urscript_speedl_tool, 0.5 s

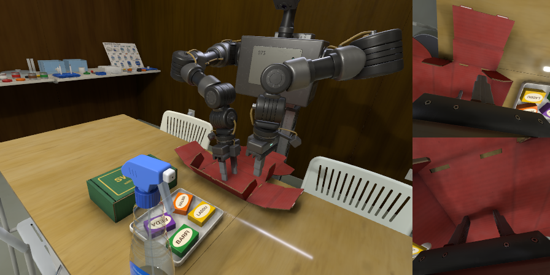R 117 440 653, 20 96 -17, 65 0 76, 52. L 188 366 563, 2 100 2, -65 3 -76, 0. Base. Camera 457, 3 42 91, 100 -7 0

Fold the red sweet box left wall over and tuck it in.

speedl(in_tool([0.000, 0.000, 0.000, 0.00, 0.00, 0.00]), a=5) # right
rq_move(134) # right
speedl(in_tool([0.000, -0.267, 0.003, 0.20, -0.01, 0.00]), a=5) # left
rq_move(252) # left
set_base([0.000, 0.000, 0.000])
